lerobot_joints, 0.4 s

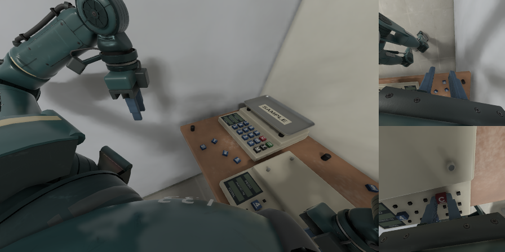R joints 103 57 -124 134 -86 64 106, 268 -184 59, -21 15 -97, -57 -82 -1, 22. L joints 103 85 -68 134 118 -113 3, 259 320 280, -1 -1 -100, 80 60 -1, 32. Torso joints 388. Base. Camera 97 45 499, 60 39 -70, 55 -84 0
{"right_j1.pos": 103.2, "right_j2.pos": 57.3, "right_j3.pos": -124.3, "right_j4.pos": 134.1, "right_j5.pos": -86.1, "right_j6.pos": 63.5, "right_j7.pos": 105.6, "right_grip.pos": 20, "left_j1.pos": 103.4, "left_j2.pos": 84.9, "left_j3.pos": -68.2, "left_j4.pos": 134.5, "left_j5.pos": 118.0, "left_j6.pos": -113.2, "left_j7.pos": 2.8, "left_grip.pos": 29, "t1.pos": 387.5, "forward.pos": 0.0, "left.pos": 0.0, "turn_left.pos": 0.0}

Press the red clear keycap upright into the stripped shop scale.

{"right_j1.pos": 101.3, "right_j2.pos": 56.9, "right_j3.pos": -125.1, "right_j4.pos": 133.0, "right_j5.pos": -88.0, "right_j6.pos": 62.1, "right_j7.pos": 105.3, "right_grip.pos": 9, "left_j1.pos": 103.4, "left_j2.pos": 84.4, "left_j3.pos": -68.3, "left_j4.pos": 134.1, "left_j5.pos": 118.0, "left_j6.pos": -113.3, "left_j7.pos": 3.0, "left_grip.pos": 29, "t1.pos": 386.3, "forward.pos": -0.3, "left.pos": 0.0, "turn_left.pos": 0.0}
